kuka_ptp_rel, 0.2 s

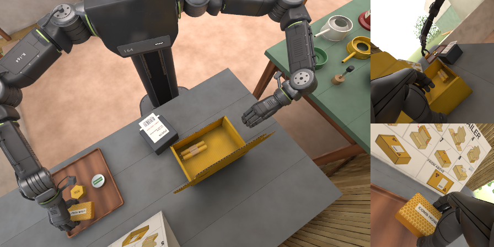R joints 85 57 -108 76 72 -34 33, 623 -384 61, 0 0 -100, 100 -2 0, 53, tips 13 6 105, 18 72 105, 3 72 105, -11 71 102, -23 70 91. L joints 59 80 -70 95 136 -62 -81, 450 324 137, 6 -25 -97, -22 94 -26, 52, tips 12 -7 104, 18 -72 105, 3 -72 105, -11 -72 102, -23 -74 92. Torso joints 710. Base. Camera 687 52 800, -38 4 -92, 23 97 -6

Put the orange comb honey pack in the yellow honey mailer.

R: PTP_REL {A1 2.48, A2 0.86, A3 0.56, A4 8.52, A5 -5.57, A6 -4.45, A7 6.56}
R: GRIP(38.2)
L: PTP_REL {A1 -0.05, A2 0.07, A3 0.00, A4 -0.02, A5 0.09, A6 -0.01, A7 -0.13}
